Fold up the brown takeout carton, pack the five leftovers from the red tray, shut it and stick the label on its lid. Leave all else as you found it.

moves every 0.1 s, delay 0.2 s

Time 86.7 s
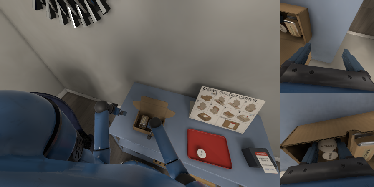C552 R530717331508597523405500531055e551651242 L464685351526590535408513537094e457652253 E520552

R500500500
hold
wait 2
R500482500
R501465499
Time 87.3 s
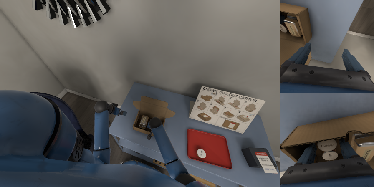C552 R530717331508597523405500531069e551651242 L463685351526590535408513537094e457652253 E520552

R506457497
R514458493500499500503
R529472485499498500500
R542488478499498500505
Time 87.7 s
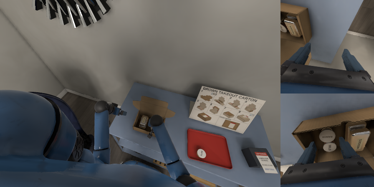C552 R532702331507597524405500531069e553651240 L464685351527590535408513537094e457652253 E520552

R548496476500498500500
R549497476500497500500
R548499475500497499500
R547501474500497499500
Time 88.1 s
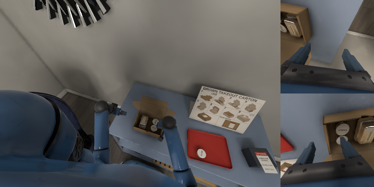C552 R550697321506597524404499527074e557653228 L463685351527590535408513537094e457652253 E520552

R546504474500496499500
R546507474500495499500
R545510473500495500500
R546511472500495500500
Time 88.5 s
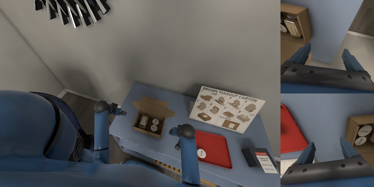C552 R571698310505597524402499522074e556652217 L464685351527590535408513537094e457652253 E520552

R546511472499495499500
R545512472499495499500
R544512473500495499500
R542511474500495499500
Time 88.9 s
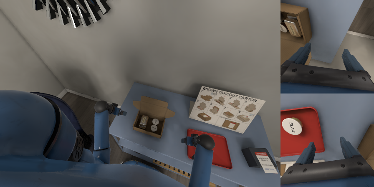C552 R591703298502597524401499513074e551652214 L463685351527590535408513537094e457652253 E520552

R535509478500496499500
R525507484499497499500
R513504492
hold
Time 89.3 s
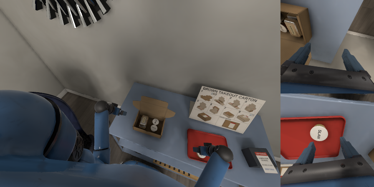C552 R608707288501597525400499507074e551652217 L463685351527590535408513537094e457652253 E520552

hold
R500499500
R501501500500500500503
R500511500
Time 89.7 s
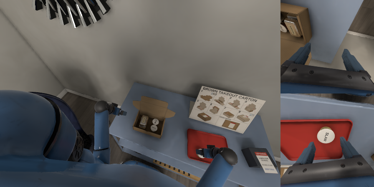C552 R610708286501597524400500506074e551652217 L464685351526590535408513537094e457652253 E520552

R500521500
R500522500
R500518500
R500510500
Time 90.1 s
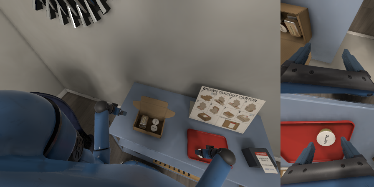C552 R610714286501597524400499506077e551652218 L463685351526590535408513537094e457652253 E520552

R500503500
hold
R499500500500500500496
hold
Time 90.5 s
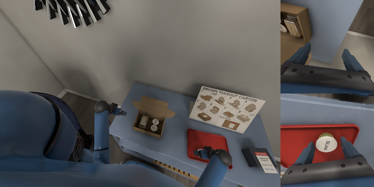C552 R610718287501597524400500506077e551652218 L464685351526590535408513537094e457652253 E520552

hold
hold
hold
R500499499500500500496
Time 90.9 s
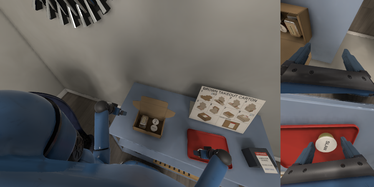C552 R610718287501597524400500506073e551652218 L463685351526590535408513537094e457652253 E520552

hold
R500500500500500500496
hold
R500500500500500500496
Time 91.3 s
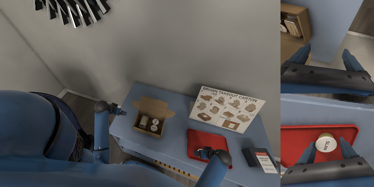C552 R610718286501597524400500506065e551652218 L464685351526590535408513537094e457652253 E520552

hold
R500500500500500500496
hold
R500500500500500500496
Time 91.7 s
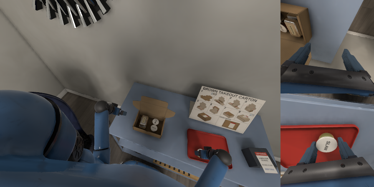C552 R610718286501597524400500506057e551652218 L463685351526590535408513537094e457652253 E520552

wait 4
R500485500
R499469501
R492460506500501500500
R482460511500502500500
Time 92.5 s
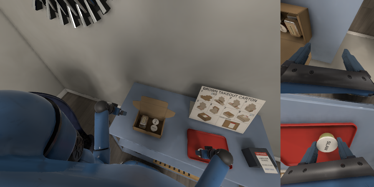C552 R609711287501597524400500506057e551652217 L463685351526590535408513537094e457652253 E520552

R469473519500504500500
R459487525500505500500
R454494528500505501500
R454496528501505501500
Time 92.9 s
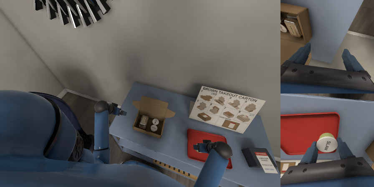C552 R597699294504597524401501512057e551652214 L464685351526590535408513537094e457652253 E520552

R454496528501505501500
R454496529501505501500
R455497530500505501500
R455498531500505501500
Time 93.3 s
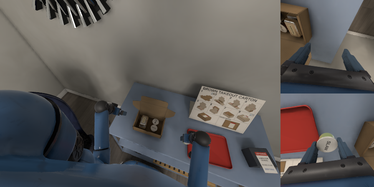C552 R577697307505597524402501520057e556652216 L463685351526590535408513537094e457652253 E520552

R456499533500505501500
R458500535500503501500
R460501536500502501500
R460501537501503500500
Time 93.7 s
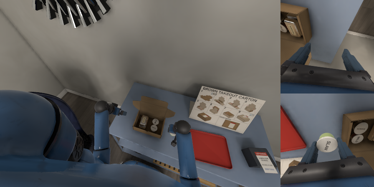C552 R558696321507597523404500526057e557653229 L463685351526590535408513537094e457652253 E520552

R460501537501503500500
R462501536500502501500
R469501530500502501500
R477500522
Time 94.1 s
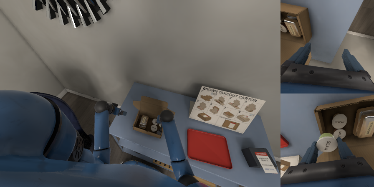C552 R540697337508597523405500530057e553650246 L464685351526590535408513537094e457652253 E520552

R488500511
R496499503
hold
hold
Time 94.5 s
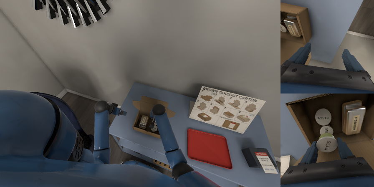C552 R534697343508597523405500531057e550648252 L464685351526590535408513537094e457652253 E520552

hold
hold
R501511502
R501522503
R501524502
